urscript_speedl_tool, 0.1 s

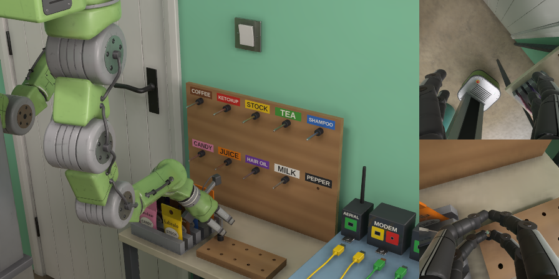R 11 947 1558, 53 76 36, 56 0 -83, 0, tips 18 -7 146, 18 6 146, -18 8 147, -18 -10 147. L -398 745 1802, 0 100 0, 99 0 11, 126, tips 18 74 147, 18 -74 147, -18 -74 147, -18 74 147. Base. Camera 1011, -1 41 91, 100 3 0

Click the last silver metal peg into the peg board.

speedl(in_tool([0.064, 0.003, -0.068, 0.00, 0.00, 0.00]), a=5) # right
rq_move(255) # right
set_thumb([0.000, 0.000, 0.000]) # right
set_index([0.000, 0.000, 0.000]) # right
set_middle([0.000, 0.000, 0.000]) # right
set_ring([0.000, 0.000, 0.000]) # right
speedl(in_tool([0.000, 0.000, 0.000, 0.00, 0.00, 0.00]), a=5) # left
rq_move(0) # left
set_thumb([0.000, 0.000, 0.000]) # left
set_index([0.000, 0.000, 0.000]) # left
set_middle([0.000, 0.000, 0.000]) # left
set_ring([0.000, 0.000, 0.000]) # left
set_base([0.000, 0.000, 0.00])
